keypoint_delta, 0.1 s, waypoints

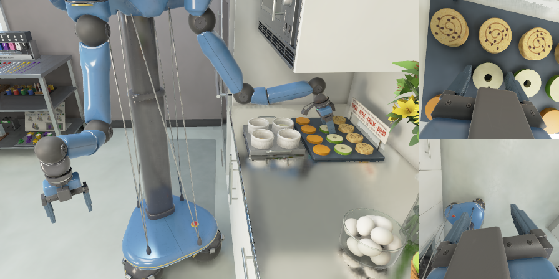R -429 635 669, 0 100 0, -89 0 -46, 94. L 557 649 1237, 41 91 0, 1 0 -100, 78. Base. Camera 680, -1 50 87, 100 1 0

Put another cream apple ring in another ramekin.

R500501500500499500500499500 L500500500499500512499500488 B500500500
